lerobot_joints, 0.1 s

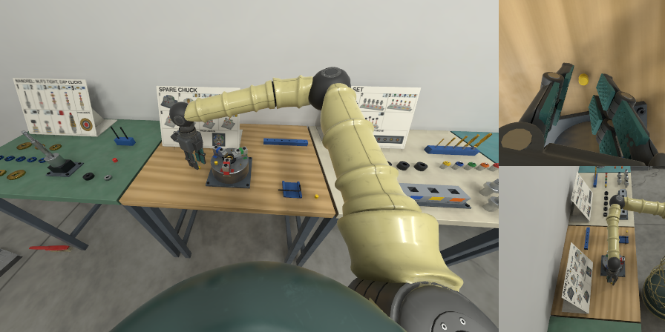R joints 105 21 73 98 -78 -77 32, 720 67 907, 0 0 -100, 67 -74 0, 32. Torso joints 576. Base. Head -15 45. Camera 129 -21 1427, 68 -18 -71, -26 -97 0
{"j1.pos": 104.8, "j2.pos": 20.8, "j3.pos": 72.9, "j4.pos": 98.1, "j5.pos": -77.7, "j6.pos": -76.7, "j7.pos": 31.9, "grip.pos": 29, "t1.pos": 576.3, "forward.pos": 0.0, "left.pos": 0.0, "turn_left.pos": 0.0, "pan.pos": -15.0, "tilt.pos": 45.0}

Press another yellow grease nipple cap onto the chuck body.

{"j1.pos": 104.7, "j2.pos": 20.9, "j3.pos": 72.9, "j4.pos": 98.1, "j5.pos": -77.7, "j6.pos": -76.5, "j7.pos": 32.1, "grip.pos": 29, "t1.pos": 576.2, "forward.pos": 0.1, "left.pos": 0.0, "turn_left.pos": 0.0, "pan.pos": -14.9, "tilt.pos": 44.9}
